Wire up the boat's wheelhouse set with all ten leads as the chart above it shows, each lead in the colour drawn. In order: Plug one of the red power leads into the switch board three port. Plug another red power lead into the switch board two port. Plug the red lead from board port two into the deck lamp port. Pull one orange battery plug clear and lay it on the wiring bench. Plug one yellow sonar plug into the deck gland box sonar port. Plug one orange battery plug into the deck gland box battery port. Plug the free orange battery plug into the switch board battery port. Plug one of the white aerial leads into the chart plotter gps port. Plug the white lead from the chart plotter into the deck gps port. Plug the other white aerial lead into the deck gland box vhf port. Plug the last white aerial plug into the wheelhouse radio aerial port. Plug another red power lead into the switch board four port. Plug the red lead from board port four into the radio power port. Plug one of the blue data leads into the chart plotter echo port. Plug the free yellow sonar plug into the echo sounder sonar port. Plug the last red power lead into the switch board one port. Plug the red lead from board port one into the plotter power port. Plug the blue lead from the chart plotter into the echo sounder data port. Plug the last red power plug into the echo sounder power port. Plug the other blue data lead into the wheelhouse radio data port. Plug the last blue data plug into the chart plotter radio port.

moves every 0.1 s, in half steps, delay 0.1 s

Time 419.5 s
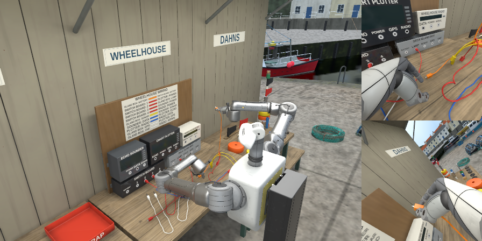C522 R567667708426521564566500575002t517538634i518562635m507549567r489547560e667647631 L530770641538588527558500419018t515473634i516424636m507453580r489457571e473708537

Rt500515495
Rt501516495m500500501r500499501
R499496496t501518494i503484493 L499496496
R497494495t502518494i503484494
Rt502519494
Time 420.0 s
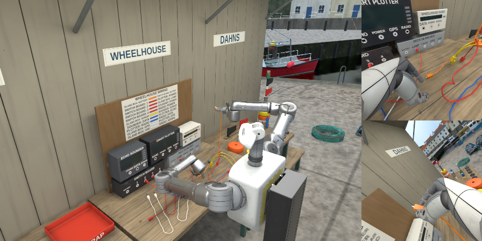C522 R567667708426521564566500575003t516536634i518561634m507549567r489547560e667646631 L530769641538588527558500419018t515473634i516424636m507453580r489457571e473708537

Rt501518494 L499498496
Rt501518494
Rt501518494
Rt501518494
Rt501518494
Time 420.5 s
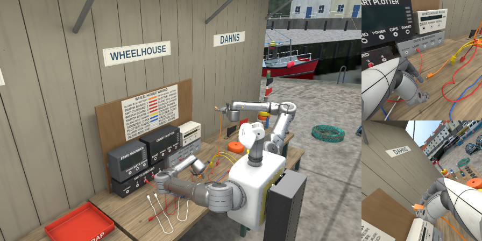C522 R566666708426521564566500575003t516536634i518562635m507549567r489547560e667646631 L530769641538588527558500419018t515473634i516424636m507453580r489457571e473708537

Rt501518494
Rt501518494
Rt502518494
Rt502518494
Rt502518494
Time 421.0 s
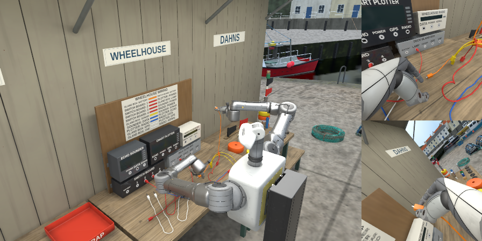C522 R566666708426521564566500575003t516536634i518562635m507549567r489547560e667646631 L529769641538588527558500419018t515473634i516424636m507453580r489457571e473708537

Rt502518494
Rt502518494 L502492499
Rt502518494 L507476504504496495500
Rt502518494 L512458508507492490500
Rt502518494 L517444512510488488500
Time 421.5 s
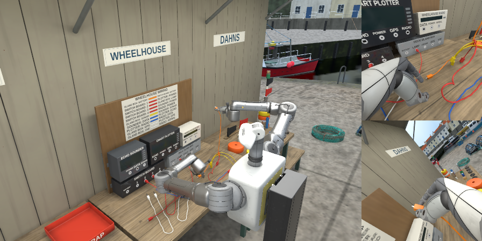C522 R566666708426521564566500575003t516536634i518562635m507549567r489547560e667646631 L530767641539587529559500419018t515473634i516424636m507453580r489457571e473707537

L523442520510486486500
L535456528510488486500
L543474536512488489500
L552486543511490491500
L552494543509490490500
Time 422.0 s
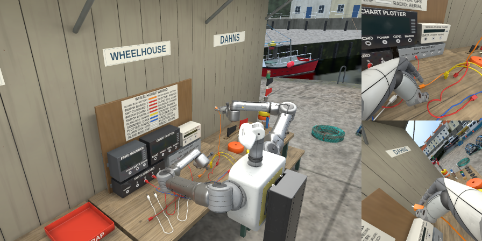C522 R566666708426521564566500575003t516536634i518562635m507549567r489547560e667646631 L539755650545579542568500427018t515473634i516424636m507453580r489457571e480708543

L547504539509492492500e555526532
L539512535507494496500e553526527
L536518532505496497500e551514526
L533520529e548496529
L526518523502498499500e539482529
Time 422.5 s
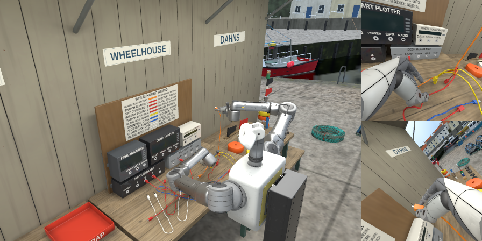C522 R566666708426521564566500575003t516536634i518562635m507549567r489547560e667646632 L551758661547574548572500430018t515473634i516424636m507453580r489457571e493711551

L518512516502498499500e530480524
L508504507e519488514
hold
hold
hold
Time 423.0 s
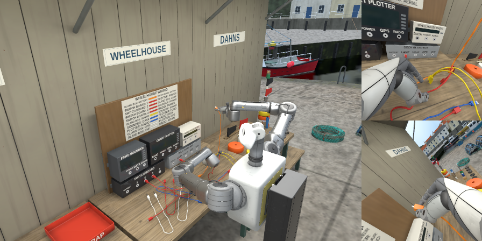C522 R566666708426521564566500575003t516536634i518562635m507549567r489547560e667646632 L554761664547573549573500431018t515473634i516424636m507453580r489457571e496709553

hold
L504504501
L509508505e519492512
L514514509e528482519
L515516511e531478520
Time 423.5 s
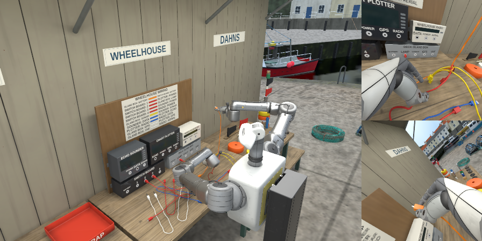C522 R566666708426521564566500575003t516536634i518562635m507549567r489547560e667646631 L555762666547573549573500431018t515473634i516424636m507453580r489457571e499707555

L517518512e537482522
L515516511e536492517
L516514509t500497500i500504500
L510510507
L506504502t500497500i500504500
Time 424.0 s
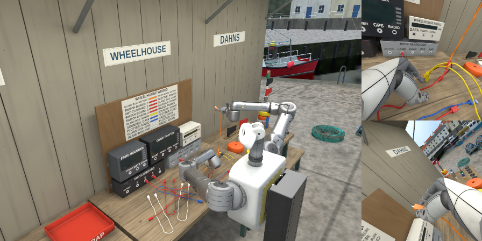C522 R566666708426521564566500575003t516536634i518562635m507549567r489547560e667646632 L559767669547573549572500431016t515471634i516426636m507453580r489457571e506705559

Lt500497500i500504500
Rt504519494i502485494 Li500504500
Lt500497500i500504500
Lt500497500i500504500
Li501504500
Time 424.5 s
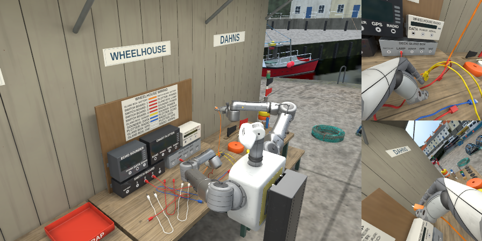C522 R566666708426521564566500575003t516537634i517562635m507549567r489547560e667646632 L559768670547573549573500431009t516467634i516432636m507453580r489457571e507705559

Lt501497500i501504500
Li501504500
Lt500497500i500504500
Lt500497501i500504500
Li500505500
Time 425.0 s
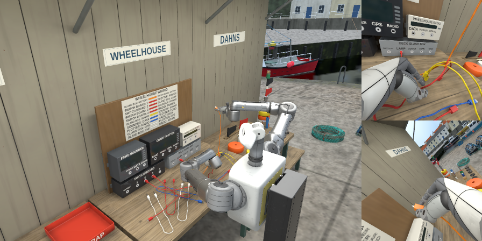C522 R566666708426521564566500575003t516537634i517562635m507549567r489547560e667646632 L559768670547573549573500431002t516464634i517437636m507453580r489457571e507705559

Lt501496501i501505500
R501496496 Lt501494500i501505500
R506486506 L496500493t501494500i501506499
R512476516501502502500 L490502486t501493499i501507498
R518468524503504503500 L483502480t502492499
